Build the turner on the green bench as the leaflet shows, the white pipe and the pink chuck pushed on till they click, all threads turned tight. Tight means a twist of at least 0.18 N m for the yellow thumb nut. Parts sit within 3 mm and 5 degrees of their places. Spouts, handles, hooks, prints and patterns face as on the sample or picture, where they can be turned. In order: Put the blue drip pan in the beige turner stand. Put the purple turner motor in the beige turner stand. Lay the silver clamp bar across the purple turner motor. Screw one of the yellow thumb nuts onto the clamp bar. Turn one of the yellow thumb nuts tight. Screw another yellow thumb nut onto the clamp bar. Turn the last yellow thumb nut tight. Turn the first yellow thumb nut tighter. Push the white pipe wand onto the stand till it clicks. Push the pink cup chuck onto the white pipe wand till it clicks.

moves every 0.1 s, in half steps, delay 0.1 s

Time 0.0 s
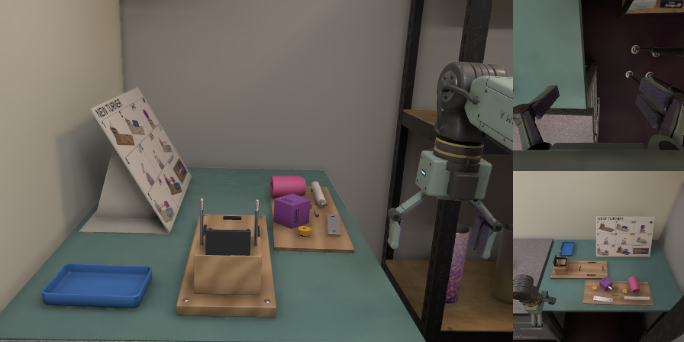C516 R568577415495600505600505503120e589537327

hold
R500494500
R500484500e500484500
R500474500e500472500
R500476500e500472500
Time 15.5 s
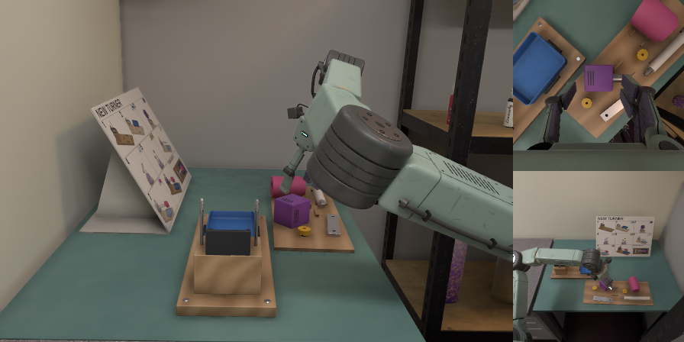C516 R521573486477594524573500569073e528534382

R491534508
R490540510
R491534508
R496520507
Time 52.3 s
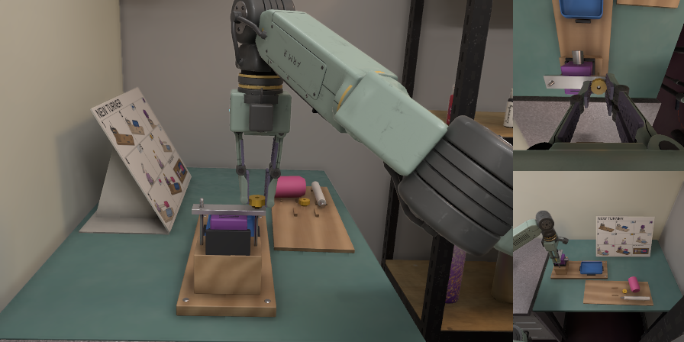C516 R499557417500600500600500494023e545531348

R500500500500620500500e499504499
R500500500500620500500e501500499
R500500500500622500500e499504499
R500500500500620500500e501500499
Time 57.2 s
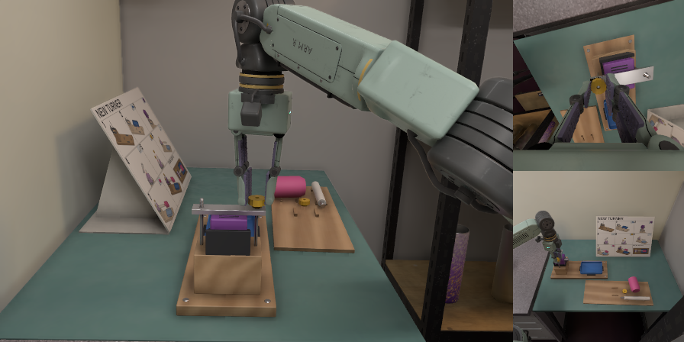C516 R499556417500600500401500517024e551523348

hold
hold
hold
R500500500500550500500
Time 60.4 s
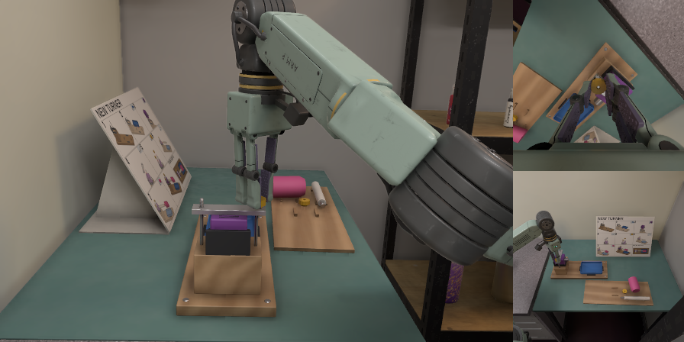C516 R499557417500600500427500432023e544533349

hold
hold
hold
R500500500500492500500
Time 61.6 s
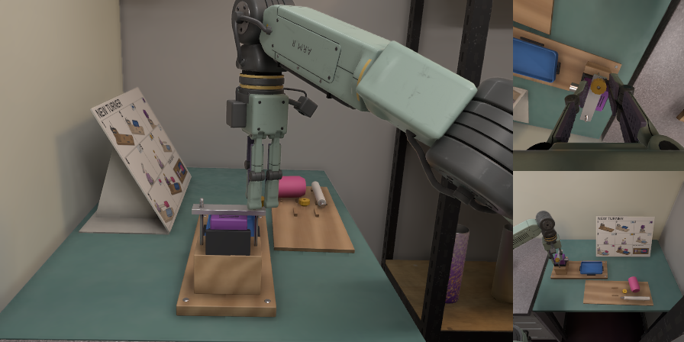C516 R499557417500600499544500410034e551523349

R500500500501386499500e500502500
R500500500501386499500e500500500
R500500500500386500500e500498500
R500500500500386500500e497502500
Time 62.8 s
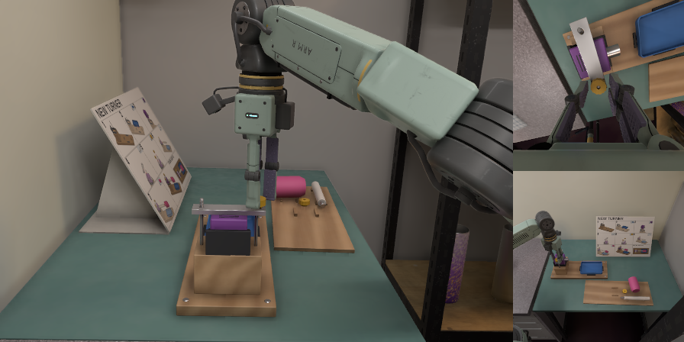C516 R499557417500600500526500596034e551523348

R500500500500386500500e500502500
R500500500500384500500e501498501
R500500500500386500500e497502500
R500500500500386500500e500500500
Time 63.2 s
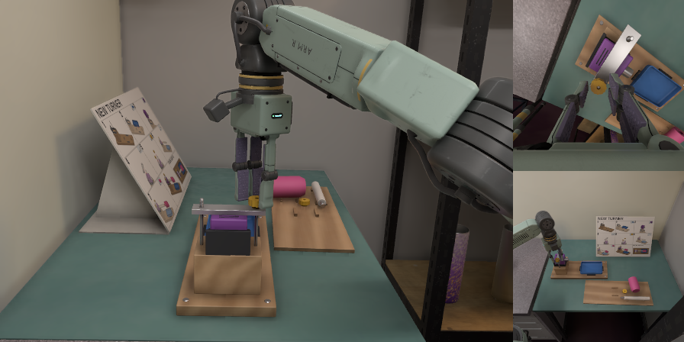C516 R499557417500600500437500578034e551523349

R500500500500384500500e501498501
R500500500500392500477
R500500500500434500500
R500500500500476500500
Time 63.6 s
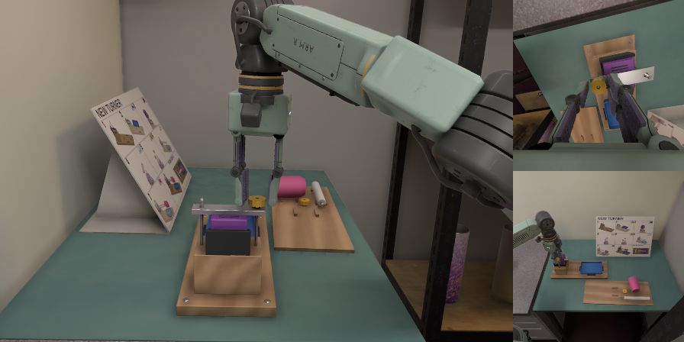C516 R499557417500600500401500511030e552521349

hold
R500500500
hold
hold
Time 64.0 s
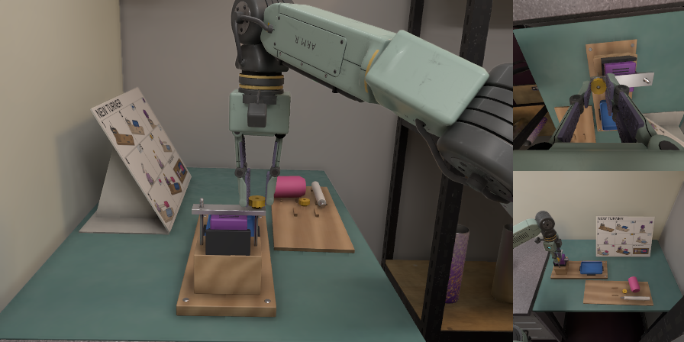C516 R499557417500600500400500506023e553520349

hold
hold
hold
R500500500500546500500e484524496
R500500500500592500500
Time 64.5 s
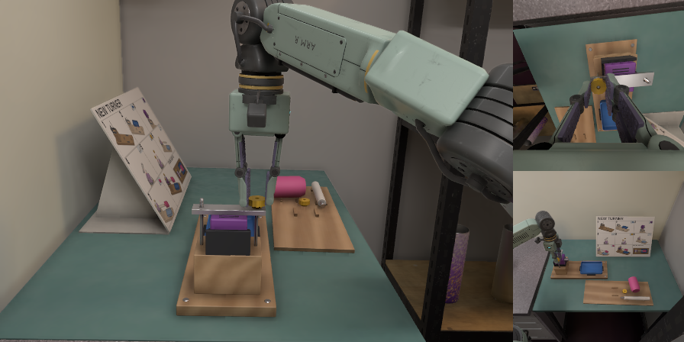C516 R499557417500600500400500506023e553520349

R500500500500614500500
R500500500500614500500
R500500500500616500500
R500500500500616500500e487520501
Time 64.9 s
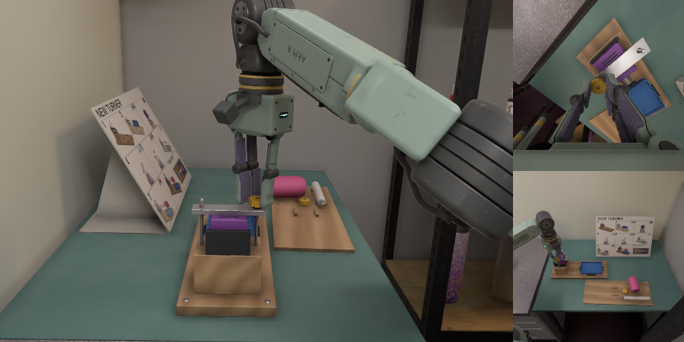C516 R499557417500600500431500572023e547528348

R500500500500614500500e500500500
R500500500500614500500e500500500
R500500500500612500500e499502499
R500500500500614500500e497504500
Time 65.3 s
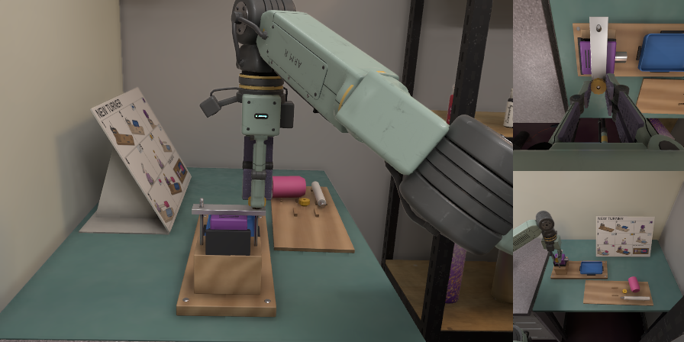C516 R499557417500600500507500600023e546531348

R500500500500614500500e503496500
R500500500500614500500e503496500
R500500500500614500500e501498499
R500500500500614500500e496506501
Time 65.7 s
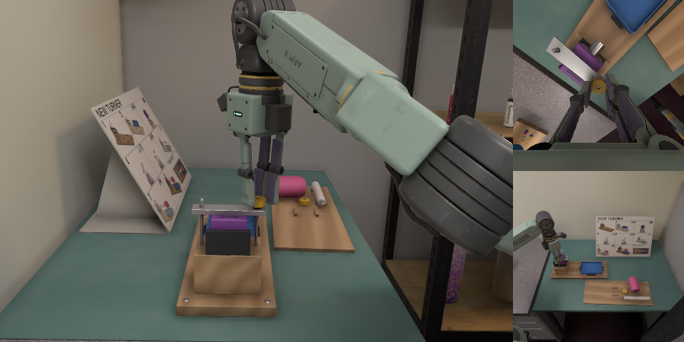C516 R499557417500600500572500569023e546531348

R500500500500614500500e497504500
R500500500500614500500e501500499
R500500500500614500500e500500500
R500500500500616500500e504494499
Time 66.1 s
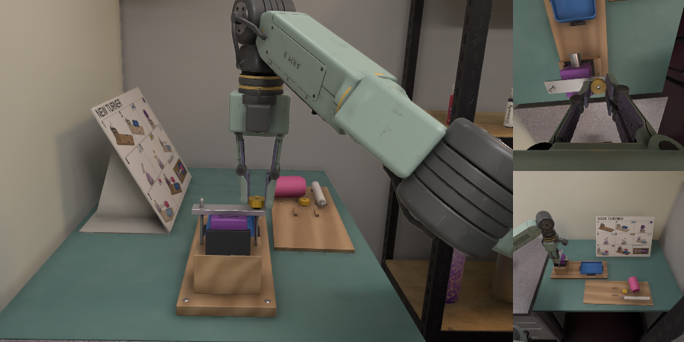C516 R499557417500600500599500483023e545531348

R500500500500614500500e497504500
R500500500500614500500e500502500
R500500500500614500500e500502500
R500500500500612500500e501498499
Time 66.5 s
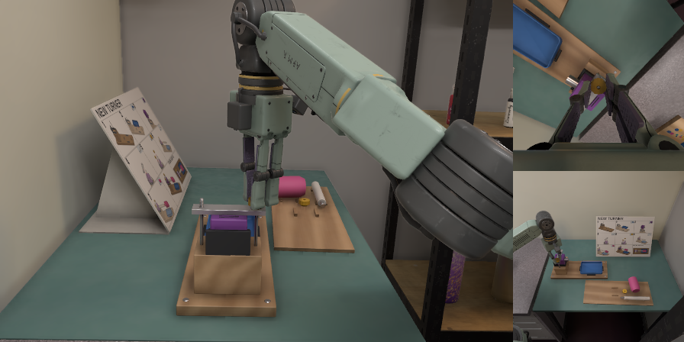C516 R499557417500600500552500415023e545531348

R500500500500616500500e504494499
R500500500500614500500e500500500
R500500500500614500500
R500500500500606500500
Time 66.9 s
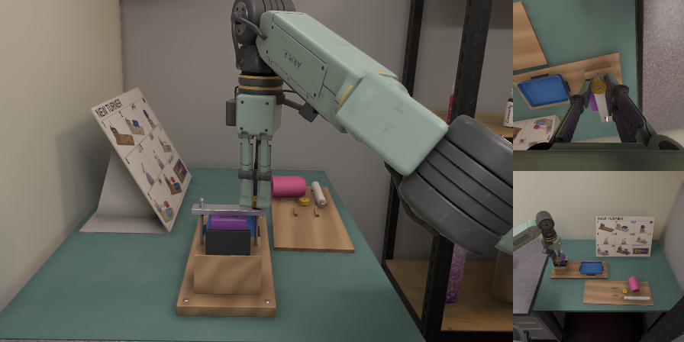C516 R499557417500600500472500404023e545531348

R500500500500570500500
hold
hold
hold
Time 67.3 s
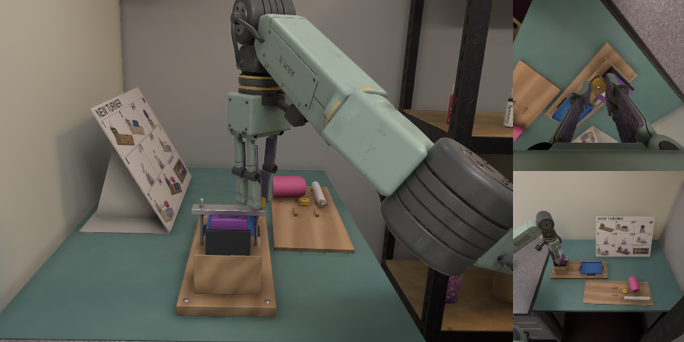C516 R499557417500600500428500430023e542536349

R500500500500500500514
hold
hold
hold
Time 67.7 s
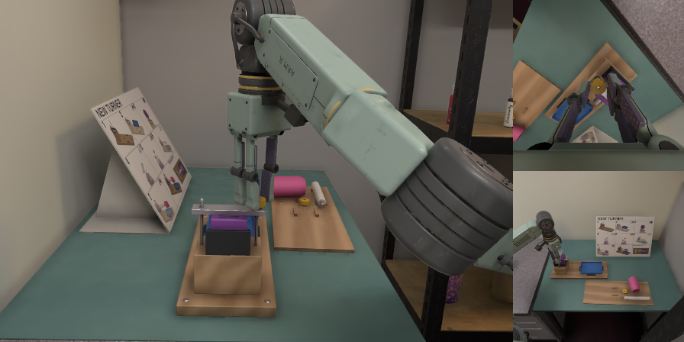C516 R499557417500600500428500430033e542536349

hold
hold
R501494501
R500480503501498501500
R503470525506496509500
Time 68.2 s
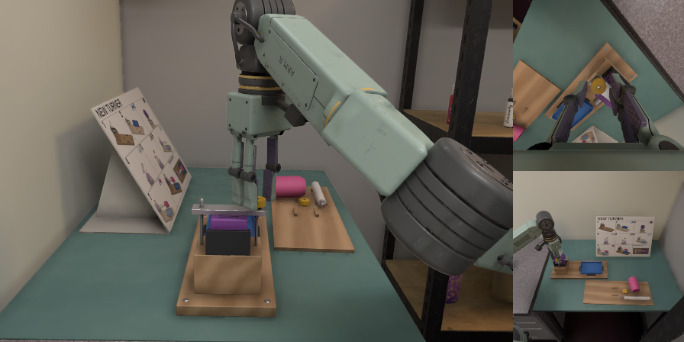C516 R499557417500600500429500430037e542536349

R506468561513490516500
R516484594515486521500e496480521
R527510613518482521500e493486521
R535528625521482521500
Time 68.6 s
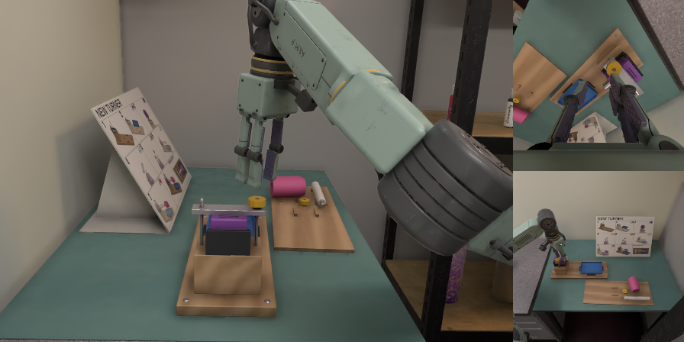C516 R500551426492600506432499426037e542532353

R537536623520482517500
R539540626517482514500
R541540628514482509500e458508577
R540538624510482502500e452514594
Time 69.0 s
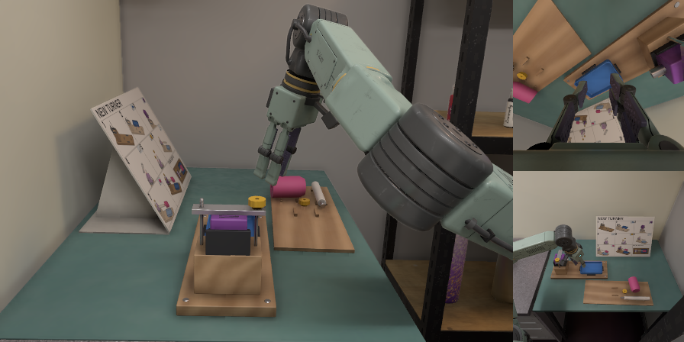C516 R508558455475595516444500417037e538530361

R540540624507482496500e459506607
R540540624502482490500e460516623
R541540622499482484500e469520634
R541542622495482480500e483514640
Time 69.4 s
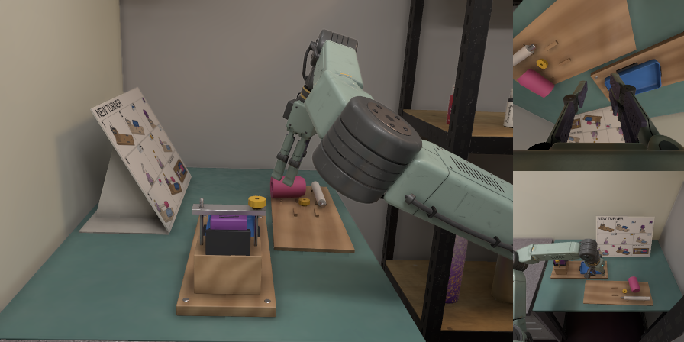C516 R516566482475595517456504410037e528532384

R542542621489480477500e498510647
R540544612488482476500
R531548595486484477500
R523546570489488480500
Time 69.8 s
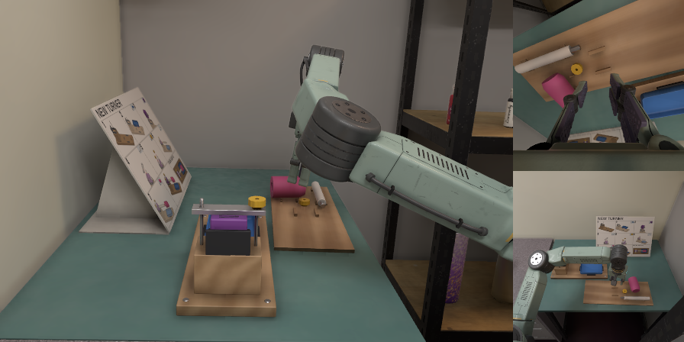C516 R524575507489599507470503405037e526535415

R514538540493492487500e511510548
R505524514497496494500
R500512503500498497500
R500508500
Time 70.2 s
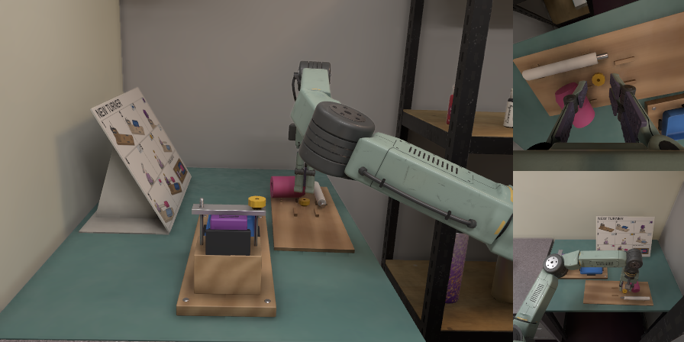C516 R528583517499600500477500403037e529538428

hold
R500500500500500500500
hold
hold
R500516500
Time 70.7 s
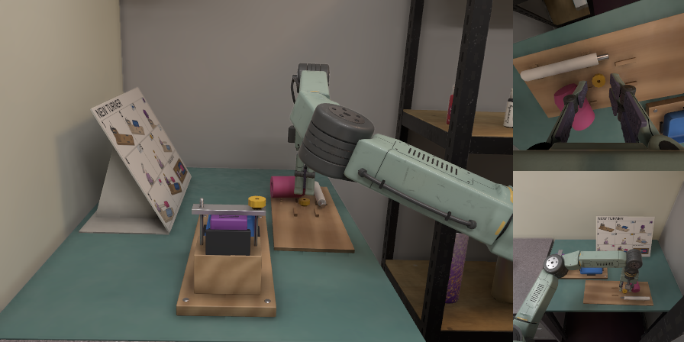C516 R528584517500600500477500403037e528539428

R499530499
R497534500
R497528500
R500516500
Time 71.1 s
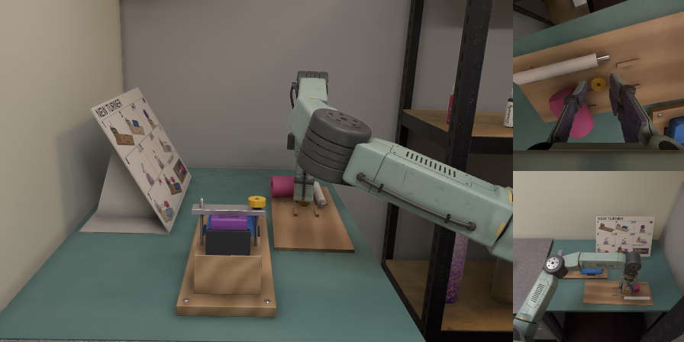C516 R528589517500600500477500403037e527541428

hold
hold
R500498500500500500474
hold
R500500500
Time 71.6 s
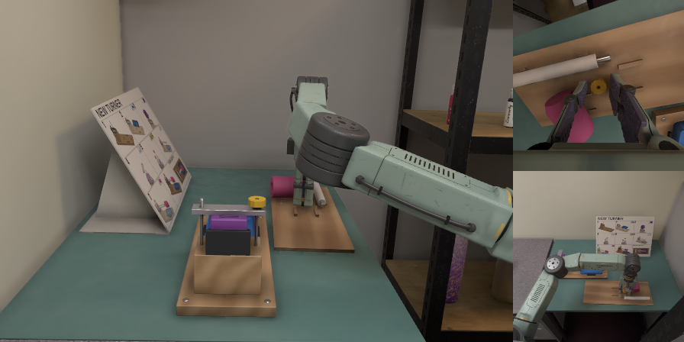C516 R528591517500600500477500403037e527542427

hold
hold
hold
hold
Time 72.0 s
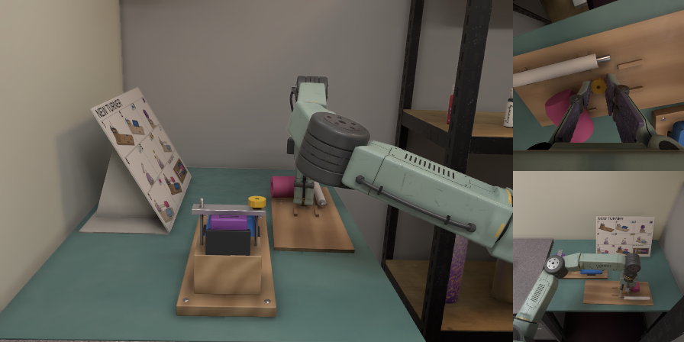C516 R528591517500600500477500403024e527542427

hold
hold
hold
R499488499500496500500
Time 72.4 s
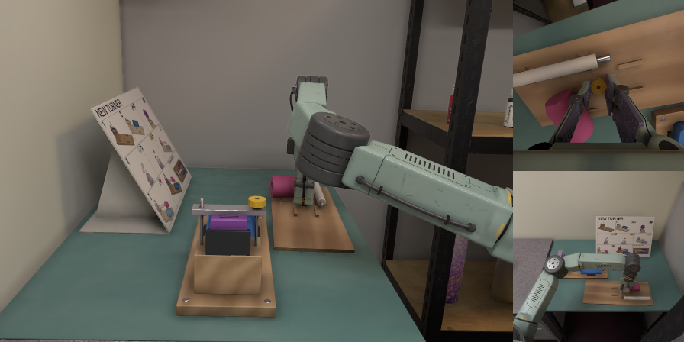C516 R528591517500600500477500403023e527542427

R496474493501490501500
R488468476506464506500
R479472459508434509500
R471474447513416510500
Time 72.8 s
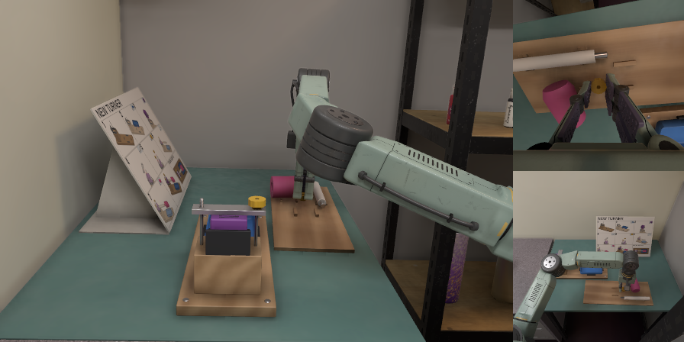C516 R526586514497600502495502400023e527539424

R468472442517406509500e491484422
R468474439521404507500e490494421
R468478439521404504500e491504425
R467476440523406503500e495504429
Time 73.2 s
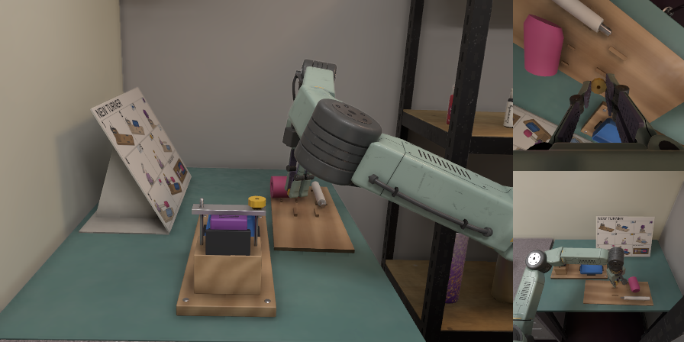C516 R519580501486598510558516420023e526535408

R465476439525402500500e501500426
R467476437527402496500
R468476436528404495500e511492428
R468476439527408493500e502516436
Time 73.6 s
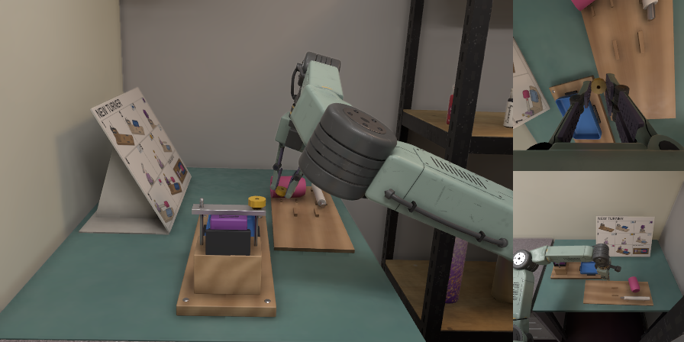C516 R512575488477596516595526482023e526534392

R468478439527406490500e505516439
R467478437530406488500e513502439
R468478436528406486500e521492438
R468476439528408483500e520492444
